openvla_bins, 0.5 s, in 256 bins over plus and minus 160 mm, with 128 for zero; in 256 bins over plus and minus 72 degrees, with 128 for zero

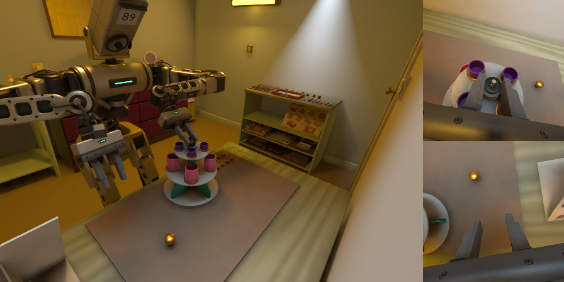R -258 102 546, 29 94 21, -59 34 -73, 37. L -72 -4 711, 60 77 -21, -65 31 -69, 26. Base. Camera 547, 6 -89 -46

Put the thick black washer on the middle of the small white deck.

141 139 128 131 128 132 85 129 125 127 128 128 128 94 128 128 128
